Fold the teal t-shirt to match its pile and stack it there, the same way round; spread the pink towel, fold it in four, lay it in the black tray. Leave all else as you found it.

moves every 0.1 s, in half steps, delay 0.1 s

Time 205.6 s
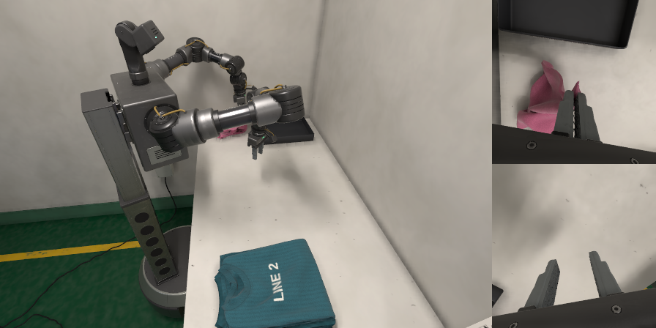C538 R510675492495600509443505418041e531583432 L491672600512599502503501400004e428584617

R512498495508516505500 L490438467501500490500
R512498495508516505500 L494442464501500490500e482460501
R514500495508518505500 L503442462501500490500
R514500495508518505500 L511446457501502490500
R515500493508518505500 L517448455501502488500
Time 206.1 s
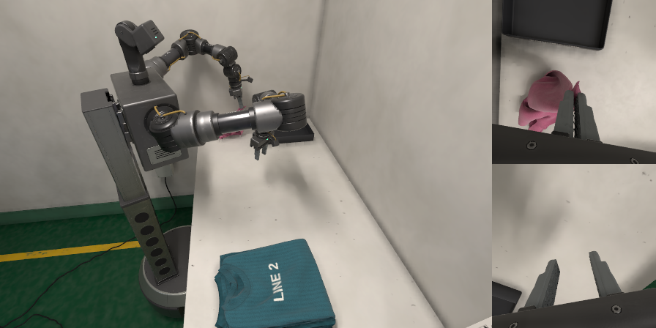C538 R514674491493598516431507428041e531586424 L490658591521598502503502400004e424575617

R514500495508516505500 L521450453501500488500
R514500495508516505500e498502470 L521450453501500486500
R514498495508518505500 L521450451501500486500
R514498495508518505500 L521448451501500486500
R514500495508516505500 L521448451501500488500
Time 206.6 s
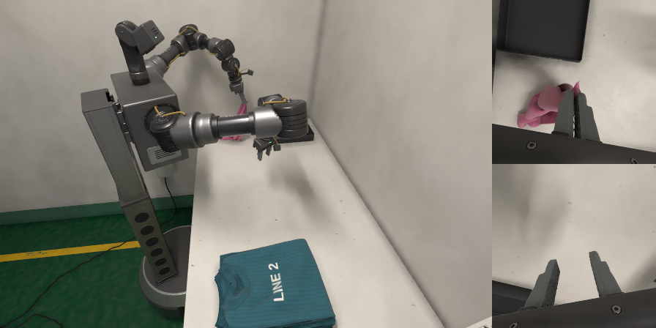C538 R517674490492597524421509439041e531587416 L496645579532595503503503400004e426568613

R514500495508516505500 L521450453501500488500
R514500495508518505500 L521450453501500486500
R514498495508518505500 L521448453501500486500
R514498495508516505500 L521448453501500486500
R514498495508516505500 L521448451503500488500e512462467
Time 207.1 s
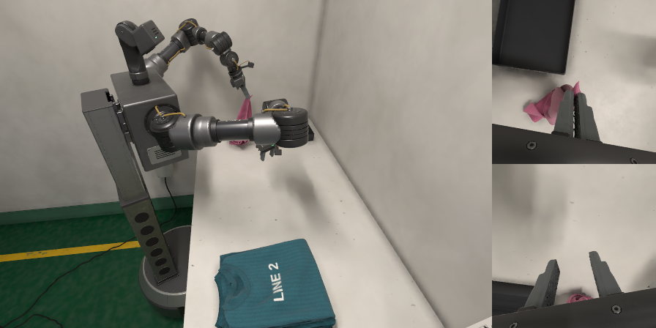C538 R521674489493595531413509452041e530590409 L501633568542591504503503400004e429561607

R514500495510518505500 L521450451503500488500e512462465
R514500495510518505500 L521448451503500486500e510464465
R515500493508516505500 L521448453501500486500e510470467
R514498495508516505500 L521450455501500486500e510470467
R514498497506516504500 L519454459501500488500
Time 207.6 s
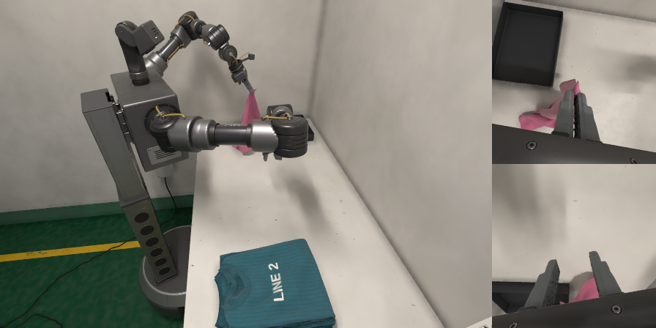C538 R525674487494592538406508466041e529593402 L506620556552585506504504400004e432552598

R510498497506514502500 L514462465501500490500
R508500499504510502500 L512470473501500492500
R506500498504506502500 L509480483
L505488490500500496500
hold
